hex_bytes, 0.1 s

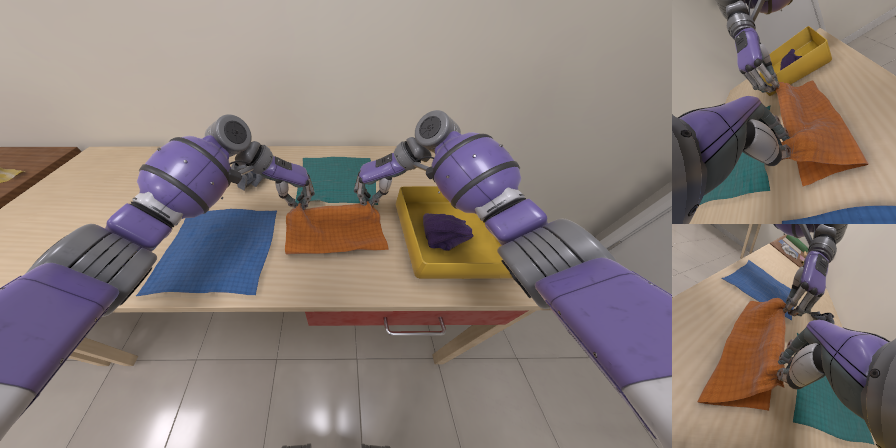R 89 401 438, -4 100 1, -98 -4 17, 0, tips 15 44 122, 22 56 125, 4 54 124, -13 52 121. L -98 403 429, 4 100 1, -98 4 -21, 0, tips 16 -43 122, 21 -57 125, 4 -55 124, -12 -53 122. Base. Head 0 48. Camera 1291, 0 74 67, 100 0 0

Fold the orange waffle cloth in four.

84C7F67B5800800800FFF80080080080080080080080080080080080085580B7B7800800800FFF800800800800800800800800800800800800800800800800800
